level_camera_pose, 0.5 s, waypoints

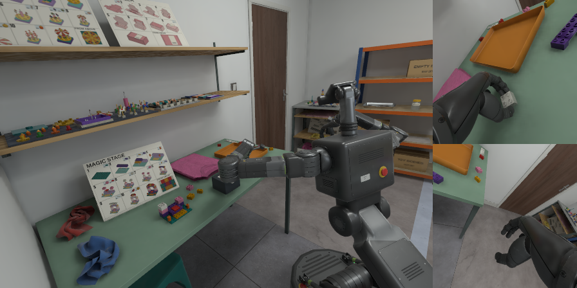R 699 515 1327, 0 100 0, -35 0 94, 44, tips 15 17 125, 24 76 125, 6 76 125, -10 40 66, -21 39 60. L 128 628 1220, 0 100 0, 22 0 -97, 33, tips 15 -21 124, 24 -70 125, 6 -68 126, -10 -40 66, -21 -39 59. Base. Camera 648, -3 34 94, 100 9 0
R675629582500600500465500594044t500500500i500500500m500500500r500500500l500500500 L532657555500600500522500403033t500500500i500500500m500500500r500500500l500500500 B500500500

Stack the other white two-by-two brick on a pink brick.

L532657555500600500522500403014t501489498i500508499m500509498r500500499l500500499
